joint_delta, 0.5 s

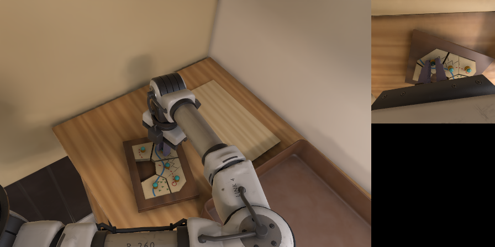R joints 48 96 -96 121 -88 81 67, 646 90 839, 0 0 -100, 11 -99 0, 13. Torso joints 599. Base. Camera 323 -242 1530, 48 40 -78, 73 -68 10

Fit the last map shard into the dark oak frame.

R501499500499499498499515
